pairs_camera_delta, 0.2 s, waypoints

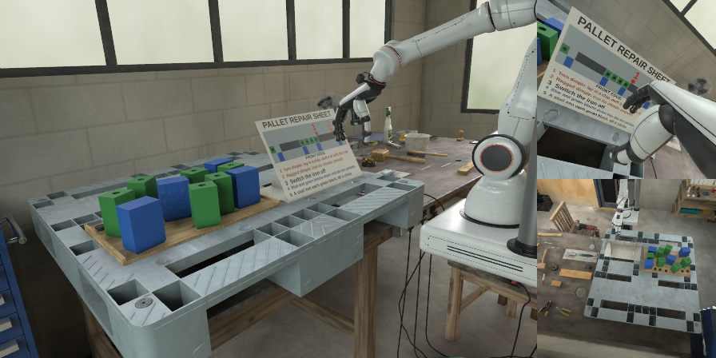R 296 -146 1260, 5 96 28, -53 -21 82, 97, tips 22 7 177, 34 125 178, 9 126 178, -14 57 93, -31 56 85. Base. Camera 1396, -6 -96 -28

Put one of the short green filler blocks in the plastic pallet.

position x=-1 y=+0 z=+0 rotation rx=+0.2 ry=+0.1 rz=-0.2 grip=+1 thumb thumb_x=+0 thumb_y=+0 thumb_z=+0 index index_x=+0 index_y=+0 index_z=+0 middle middle_x=+0 middle_y=+1 middle_z=+0 little little_x=+0 little_y=+0 little_z=+0 | base forward=+1 left=+34 turn_left=-0.1
